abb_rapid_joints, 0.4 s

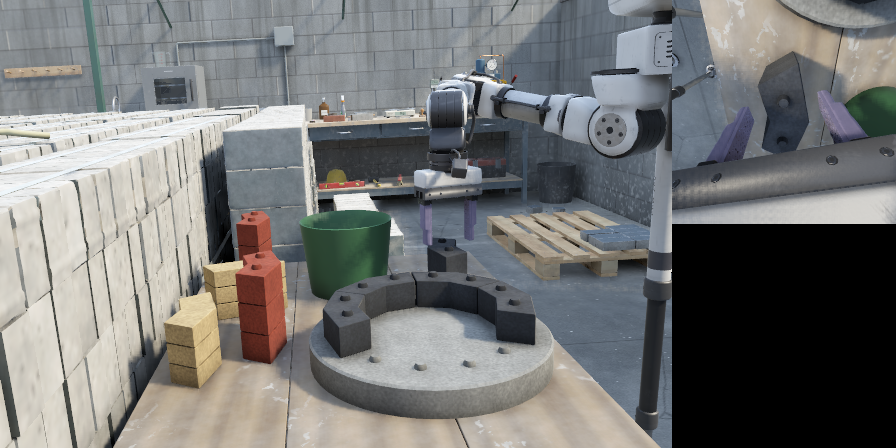R joints 43 100 -85 131 -79 86 -29, 568 142 118, 0 1 -100, 89 45 0, 72. Torso joints 607. Base. Camera 558 1240 389, 19 -96 -22, -98 -18 -5
MoveAbsJ [43.4,100.5,-85.3,131.4,-79.1,86.2,-28.6], vmax, fine, tool0;
g_MoveTo 71.9;
Set_torso [607.3];
Set_base [0.0,0.0,0.0];

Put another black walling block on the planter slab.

MoveAbsJ [42.5,97.6,-92.6,132.0,-86.1,82.8,-27.4], vmax, fine, tool0;
g_MoveTo 36.9;
Set_base [-0.1,-0.2,0.0];
